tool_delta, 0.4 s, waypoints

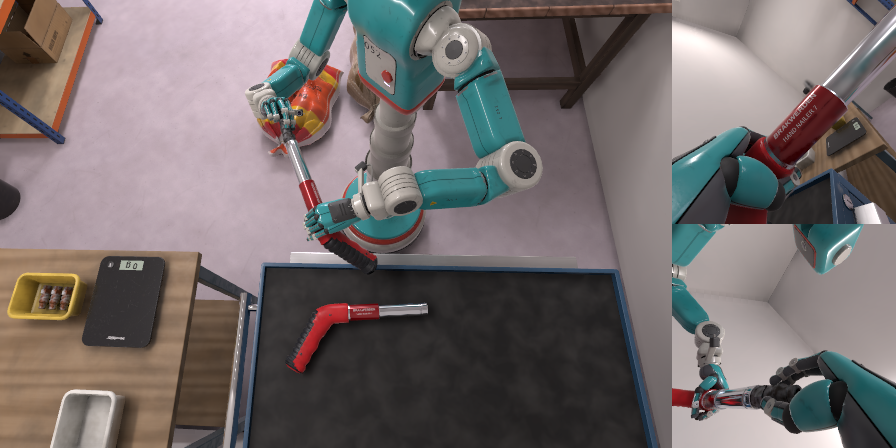R -125 589 397, 31 0 -95, 31 -95 10, 12, tips 10 19 82, 16 39 83, 3 43 83, -6 26 39, -14 26 35. L -78 605 216, -57 81 -8, 77 57 29, 0, tips 10 -25 79, 13 -36 80, 3 -34 79, -7 -35 76, -18 -50 72. Camera 1685, -6 94 33, 100 6 0

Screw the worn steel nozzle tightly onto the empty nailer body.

R500500500500500603488t501510497i500498499m500492497r500500500l500500499 L500500499500500500500t505474483i500514494m500500500r500501500l501501500
